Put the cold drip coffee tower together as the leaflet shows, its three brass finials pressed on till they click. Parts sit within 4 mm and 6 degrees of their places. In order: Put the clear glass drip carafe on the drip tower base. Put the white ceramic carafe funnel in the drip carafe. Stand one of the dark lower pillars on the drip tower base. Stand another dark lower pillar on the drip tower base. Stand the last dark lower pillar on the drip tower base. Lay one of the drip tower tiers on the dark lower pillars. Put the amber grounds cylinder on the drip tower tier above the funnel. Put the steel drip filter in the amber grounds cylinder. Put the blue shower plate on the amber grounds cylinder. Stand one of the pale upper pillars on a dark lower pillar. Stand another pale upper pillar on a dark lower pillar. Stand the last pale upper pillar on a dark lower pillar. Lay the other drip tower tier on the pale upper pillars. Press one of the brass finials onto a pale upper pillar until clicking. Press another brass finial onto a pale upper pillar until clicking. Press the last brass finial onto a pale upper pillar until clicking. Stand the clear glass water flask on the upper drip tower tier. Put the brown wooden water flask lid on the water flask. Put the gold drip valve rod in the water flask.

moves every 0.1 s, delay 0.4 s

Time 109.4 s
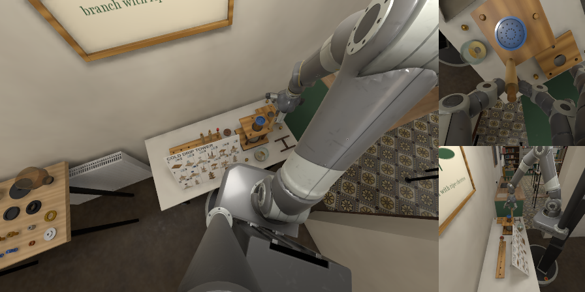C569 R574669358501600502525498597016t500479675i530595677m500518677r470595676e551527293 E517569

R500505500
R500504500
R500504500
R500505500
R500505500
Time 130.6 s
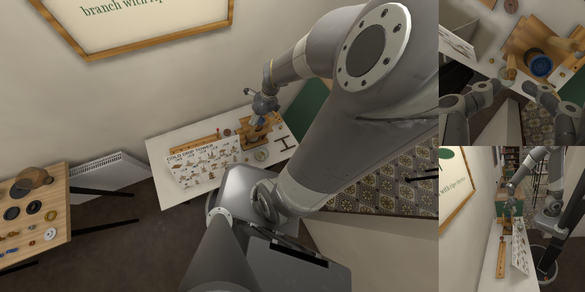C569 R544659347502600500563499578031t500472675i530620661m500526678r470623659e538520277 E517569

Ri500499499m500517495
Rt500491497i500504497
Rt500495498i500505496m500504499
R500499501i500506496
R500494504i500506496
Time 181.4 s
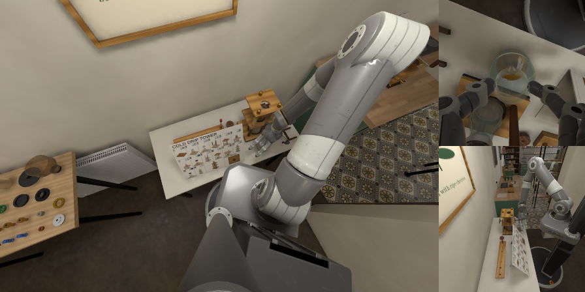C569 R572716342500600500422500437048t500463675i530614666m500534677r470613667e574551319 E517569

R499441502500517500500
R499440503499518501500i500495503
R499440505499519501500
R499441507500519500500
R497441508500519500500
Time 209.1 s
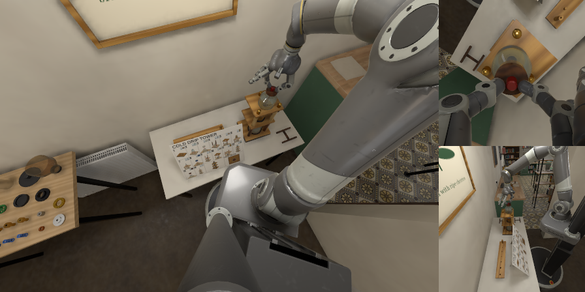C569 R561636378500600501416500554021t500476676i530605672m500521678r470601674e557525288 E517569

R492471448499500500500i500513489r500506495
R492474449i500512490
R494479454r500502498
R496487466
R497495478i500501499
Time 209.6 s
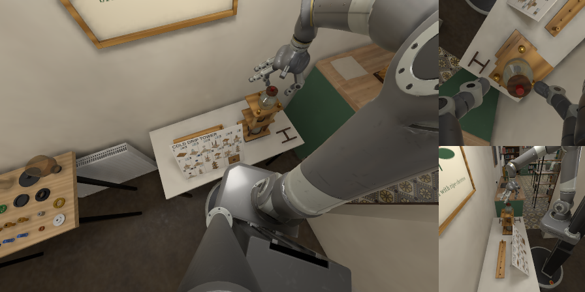C569 R559622363500600502416499554068t500454676i530615665m500545678r470621660e549520273 E517569

R499500490r500503497
hold
R500500500
hold
hold
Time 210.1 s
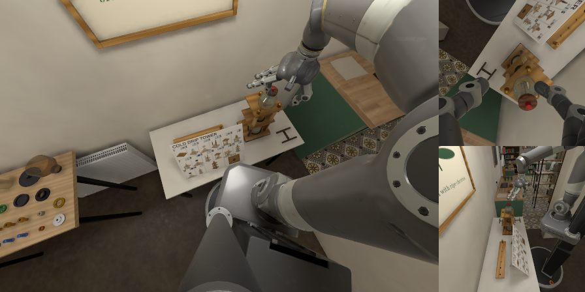C569 R556615344500600502416500554069t500453676i530625657m500545678r470621660e537517251 E517569

hold
Rr500504496
hold
hold
Rr500503497
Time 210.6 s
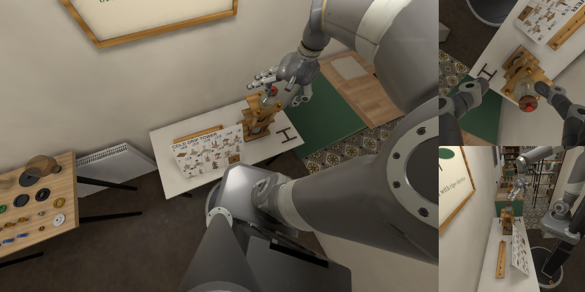C569 R556615344500600501416500554069t500453676i530625657m500545678r470622660e537517250 E517569

hold
hold
hold
Rr500503497
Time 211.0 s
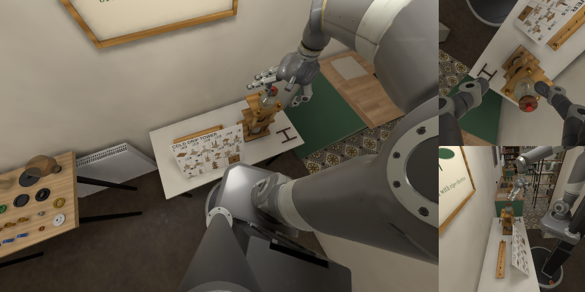C569 R556615344500600500416500554069t500453676i530625657m500545678r470622660e537517250 E517569

hold
hold
Rr500503497
hold
Rr500503497
Rr500503497
Rr500503497
Rr500503497
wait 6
Rr500506495
hold
Rr500505496
Rr500505496
Rr500505496
Rr500505496
done
